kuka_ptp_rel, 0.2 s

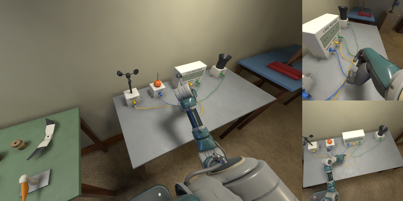R joints 9 26 11 108 -12 -93 94, 511 -454 111, 50 -6 -86, -12 -99 0, 19, tips 17 23 107, 17 70 108, 7 44 74, -10 40 66, -21 39 59. Torso joints 727. Base. Head -24 48. Camera 124 -36 647, 61 -27 -74, -41 -91 0

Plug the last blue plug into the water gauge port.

END
